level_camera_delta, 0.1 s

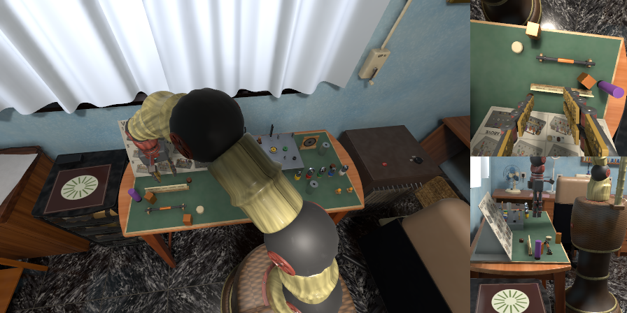R -286 750 436, 2 100 0, -96 2 -28, 52. Base. Camera 959, 0 82 58, 100 0 0

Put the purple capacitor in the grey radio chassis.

R444506493500500501500 B500500500
